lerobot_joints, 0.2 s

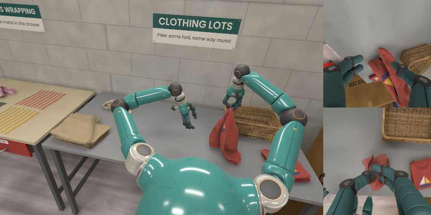R joints 142 52 -77 73 -77 102 -48, 591 -101 291, 21 0 -98, 20 -98 4, 0, tips 0 -7 144, 12 -3 143, -12 5 147. L joints 113 73 -52 114 -74 78 61, 492 86 209, 19 -46 -87, 96 -11 27, 60, tips 0 39 145, 12 -38 147, -12 -38 147. Torso joints 354. Base. Camera -399 9 828, 82 24 -52, 31 -95 4
{"right_j1.pos": 142.5, "right_j2.pos": 52.1, "right_j3.pos": -76.7, "right_j4.pos": 73.0, "right_j5.pos": -77.4, "right_j6.pos": 101.8, "right_j7.pos": -47.7, "right_grip.pos": 0, "right_thumb_x.pos": 0.0, "right_thumb_y.pos": -7.4, "right_thumb_z.pos": 144.4, "right_index_x.pos": 11.5, "right_index_y.pos": -3.2, "right_index_z.pos": 143.3, "right_middle_x.pos": -11.5, "right_middle_y.pos": 4.7, "right_middle_z.pos": 147.4, "left_j1.pos": 113.1, "left_j2.pos": 73.3, "left_j3.pos": -51.9, "left_j4.pos": 113.6, "left_j5.pos": -73.6, "left_j6.pos": 77.8, "left_j7.pos": 60.8, "left_grip.pos": 48, "left_thumb_x.pos": 0.0, "left_thumb_y.pos": 39.5, "left_thumb_z.pos": 145.1, "left_index_x.pos": 11.5, "left_index_y.pos": -37.9, "left_index_z.pos": 146.9, "left_middle_x.pos": -11.5, "left_middle_y.pos": -38.0, "left_middle_z.pos": 146.9, "t1.pos": 353.9, "forward.pos": 0.0, "left.pos": 0.0, "turn_left.pos": 0.0}

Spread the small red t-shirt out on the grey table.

{"right_j1.pos": 144.3, "right_j2.pos": 51.0, "right_j3.pos": -75.8, "right_j4.pos": 71.9, "right_j5.pos": -77.9, "right_j6.pos": 102.6, "right_j7.pos": -50.7, "right_grip.pos": 0, "right_thumb_x.pos": 0.0, "right_thumb_y.pos": 15.9, "right_thumb_z.pos": 130.4, "right_index_x.pos": 11.5, "right_index_y.pos": -16.5, "right_index_z.pos": 135.7, "right_middle_x.pos": -11.5, "right_middle_y.pos": -17.5, "right_middle_z.pos": 135.4, "left_j1.pos": 108.7, "left_j2.pos": 75.6, "left_j3.pos": -49.2, "left_j4.pos": 109.6, "left_j5.pos": -67.8, "left_j6.pos": 74.5, "left_j7.pos": 56.6, "left_grip.pos": 47, "left_thumb_x.pos": 0.0, "left_thumb_y.pos": 39.1, "left_thumb_z.pos": 145.1, "left_index_x.pos": 11.5, "left_index_y.pos": -37.5, "left_index_z.pos": 146.8, "left_middle_x.pos": -11.5, "left_middle_y.pos": -38.3, "left_middle_z.pos": 147.1, "t1.pos": 353.9, "forward.pos": 0.0, "left.pos": 0.2, "turn_left.pos": 0.0}
